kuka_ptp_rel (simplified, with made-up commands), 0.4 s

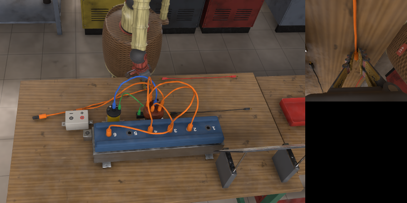R joints 8 -4 58 100 28 34 -136, 420 16 845, -6 27 -96, -97 -23 -1, 16. Torso joints 218. Base. Camera 1589 -351 2262, -59 21 -78, 20 97 11

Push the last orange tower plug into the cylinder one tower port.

PTP_REL {A1 -0.04, A2 -0.34, A3 -0.10, A4 0.28, A5 -0.07, A6 0.12, A7 0.13}
GRIP(0.1)
